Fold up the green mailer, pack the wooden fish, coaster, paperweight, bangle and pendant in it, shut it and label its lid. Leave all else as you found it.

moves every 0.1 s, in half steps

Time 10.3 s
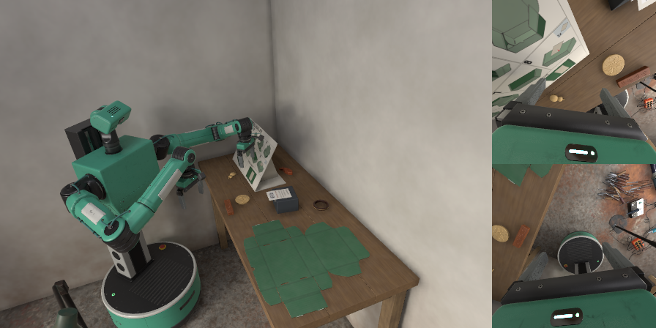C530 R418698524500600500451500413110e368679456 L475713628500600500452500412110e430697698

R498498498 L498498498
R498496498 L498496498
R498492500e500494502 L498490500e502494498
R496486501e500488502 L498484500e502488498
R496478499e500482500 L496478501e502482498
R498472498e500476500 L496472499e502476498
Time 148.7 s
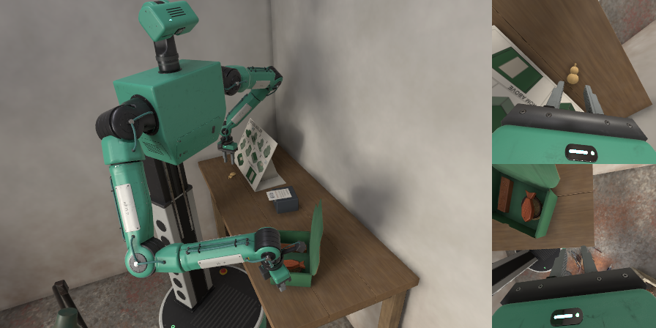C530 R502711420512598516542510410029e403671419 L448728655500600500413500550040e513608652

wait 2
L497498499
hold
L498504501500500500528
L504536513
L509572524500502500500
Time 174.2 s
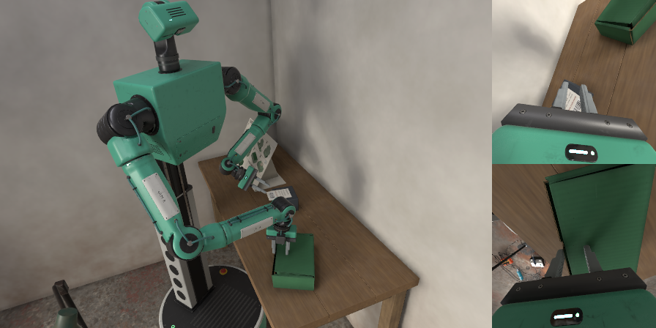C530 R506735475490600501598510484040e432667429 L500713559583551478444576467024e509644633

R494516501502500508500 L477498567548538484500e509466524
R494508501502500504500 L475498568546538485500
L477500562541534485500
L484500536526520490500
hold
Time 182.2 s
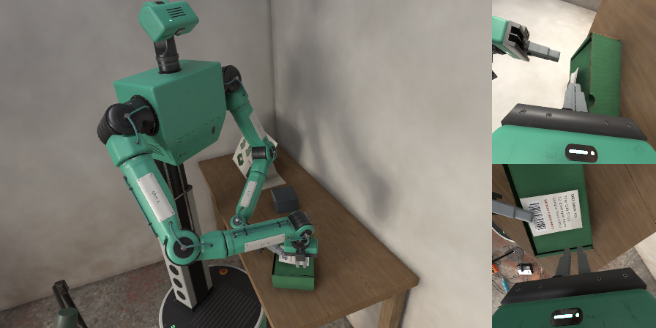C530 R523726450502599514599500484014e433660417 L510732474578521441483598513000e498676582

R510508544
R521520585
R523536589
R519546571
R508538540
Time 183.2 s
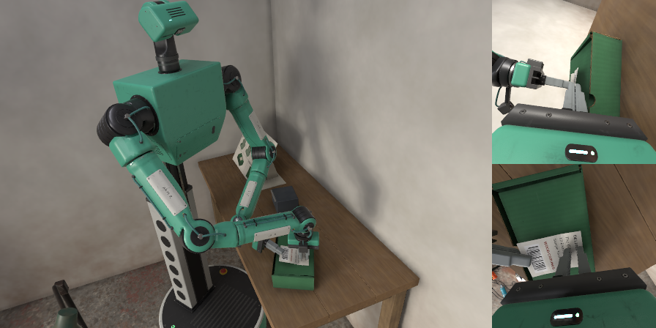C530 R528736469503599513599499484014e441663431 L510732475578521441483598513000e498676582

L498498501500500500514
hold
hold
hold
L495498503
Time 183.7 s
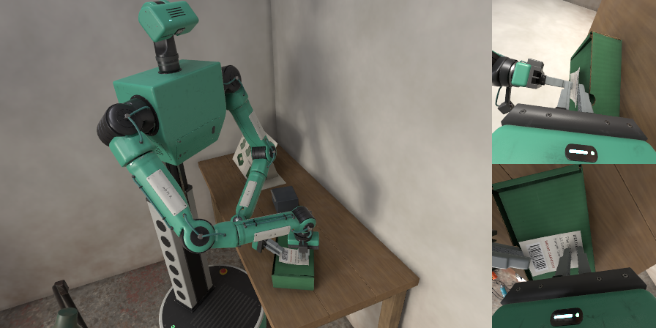C530 R528736469503599513599499484014e441663431 L510732475578521441483598513014e498676582

L474498519
L455492540
L454472557e498492547
L465454566
L479444572
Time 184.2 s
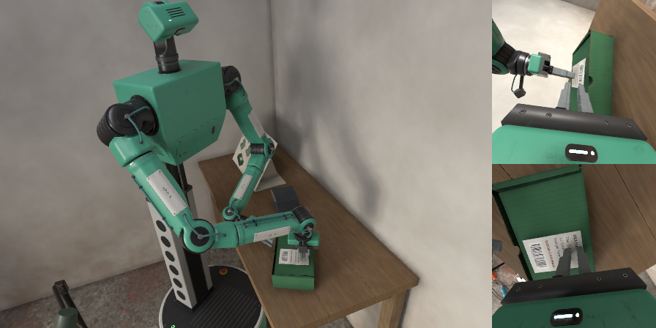C530 R528736469503599513599499484014e441663431 L501726486578522441483598513014e497675593

R493504499 L488442577
R483480502 L500442578
R466456503 L505444580
R446462508 L507442579e530450568
R431486509 L504448573e529450561
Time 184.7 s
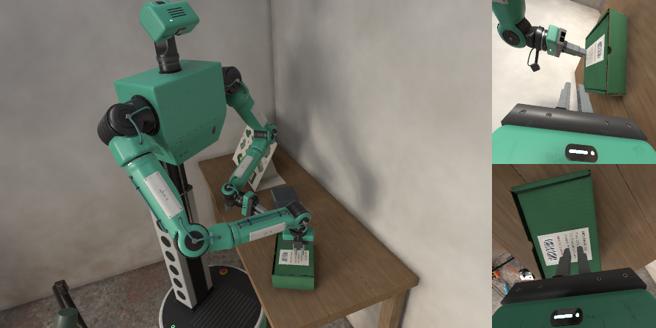C530 R521730470503599513599500484014e435664427 L501711508578522441483598514014e502664614

R452496506 L504468545
hold
L502498499
hold
hold
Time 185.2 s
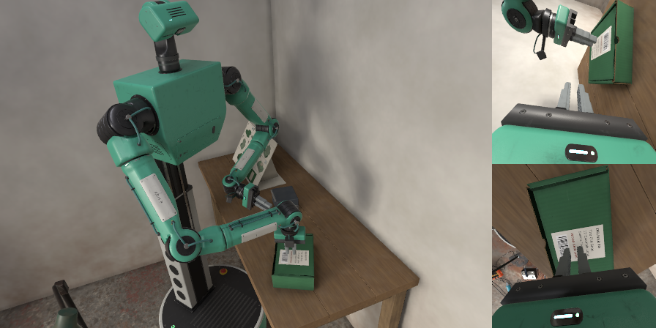C530 R516730471502599514599500484014e431665425 L502707514578521441483598513014e504660618

hold
R496498500 L494498501
hold
hold
hold
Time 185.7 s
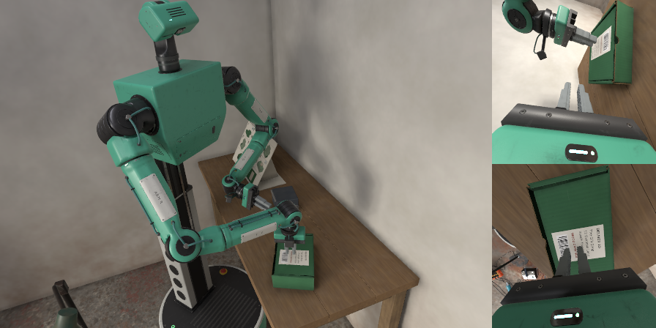C530 R516730471502599514599500484014e431665425 L501707514578521441483598513014e504660618

R493518499500500500530 L497498499500500500540
R487536502 L497498499500500500540
R487536502 L497500499500500500540
R492524502 L497500499500500500540
R494512501 L498498501499500498536
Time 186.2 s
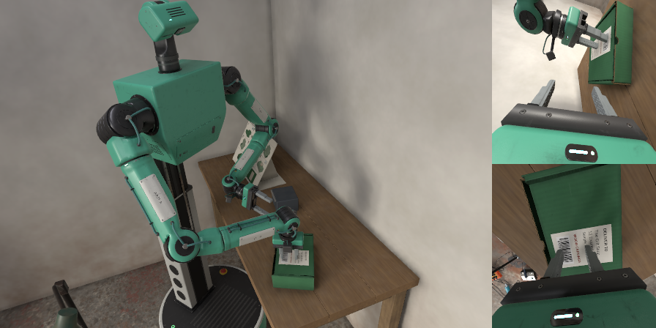C530 R514737471503599513599500484044e429667427 L501707514578521441483598513085e504660618

hold
L498500501500500500500
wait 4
L499498498
hold
L500498500
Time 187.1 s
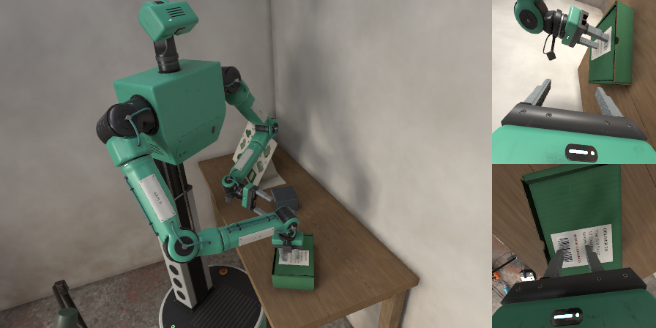C530 R514737471503599513599499484044e429667426 L501707514578521441484598513090e504660618

L500498500
hold
hold
R496470500
R495434494
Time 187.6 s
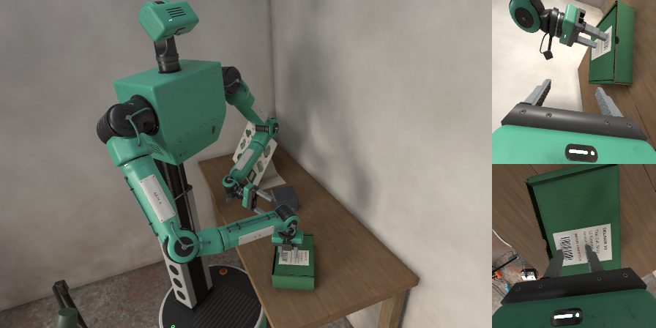C530 R514732471503599513599500484044e429667426 L502707514578521441484598513090e504660618

R487422473
R473434453
R465446437
R464456429
R463460427
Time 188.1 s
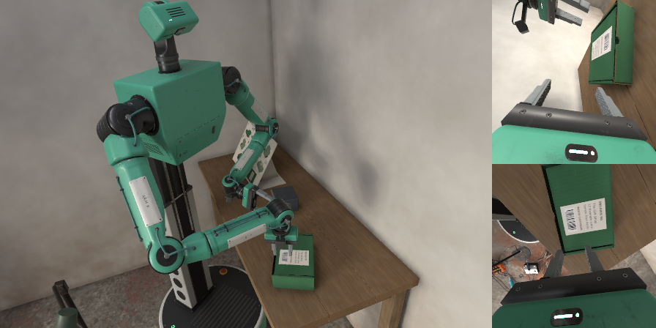C530 R506716456502599514599500484044e422662413 L501707514578521441484598513090e504660618

R461462428
R461462428
R464464435
R478478459
hold
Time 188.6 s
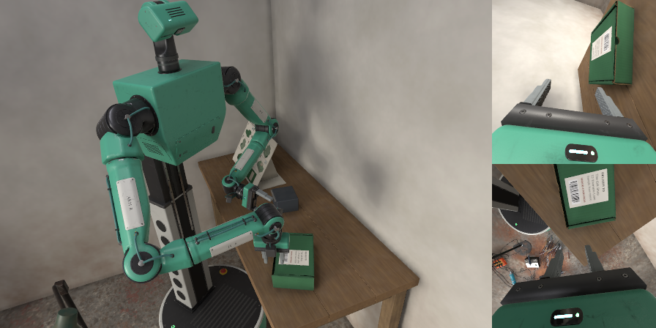C530 R498708440502599514599500484044e411656401 L501707514578521441484598513090e504660618

R498500501
hold
hold
hold
R497498499
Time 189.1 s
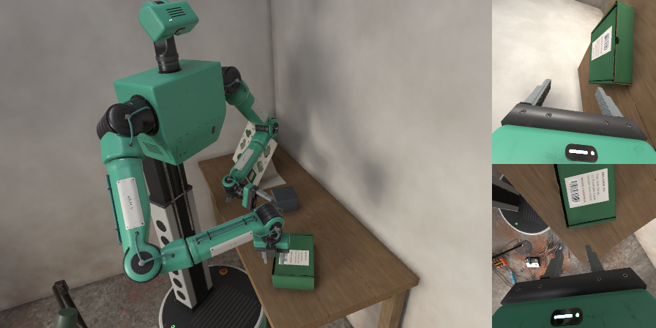C530 R498708440502599514599500484044e411656401 L501707514578521441484598513090e504660618

hold
hold
hold
hold
hold
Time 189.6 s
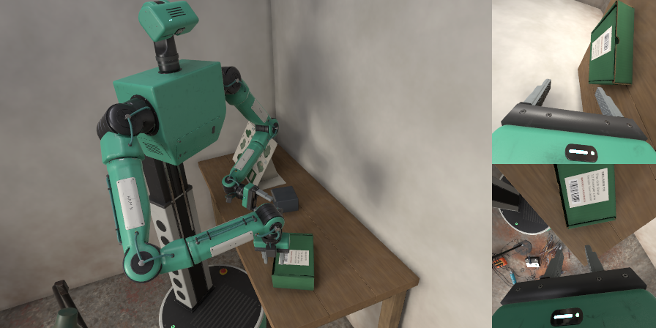C530 R498708440502599514599500484044e411656401 L501707514578521441484598513090e504660618

hold
hold
hold
hold
hold
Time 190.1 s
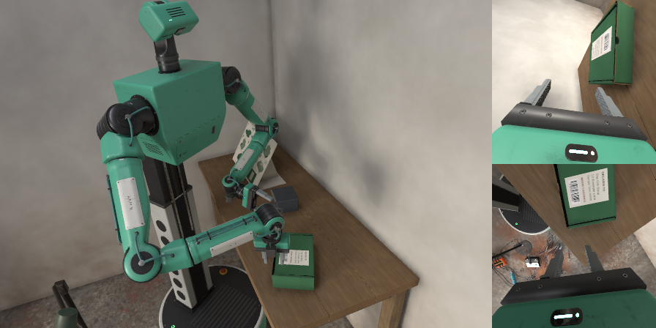C530 R498708440502599514599500484044e411656401 L501707514578521441484598513090e504660618

done
